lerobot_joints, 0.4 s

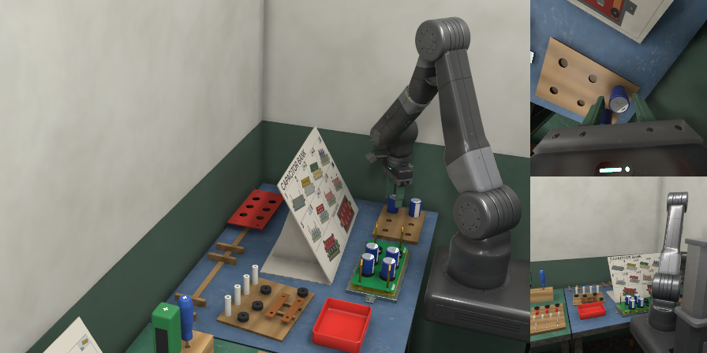R joints 41 38 105 0 38 -76, 322 -314 835, 0 0 -100, 57 -82 0, 50. Torso joints 424. Base. Camera 108 1512 1766, 29 -85 -43, -94 -33 2
{"j1.pos": 41.0, "j2.pos": 37.6, "j3.pos": 104.8, "j4.pos": -0.1, "j5.pos": 37.5, "j6.pos": -76.0, "grip.pos": 46, "t1.pos": 423.8, "forward.pos": 0.0, "left.pos": 0.0, "turn_left.pos": 0.0}

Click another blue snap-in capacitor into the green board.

{"j1.pos": 41.0, "j2.pos": 37.8, "j3.pos": 104.8, "j4.pos": 0.0, "j5.pos": 37.5, "j6.pos": -76.0, "grip.pos": 9, "t1.pos": 423.8, "forward.pos": 0.1, "left.pos": 0.0, "turn_left.pos": 0.0}
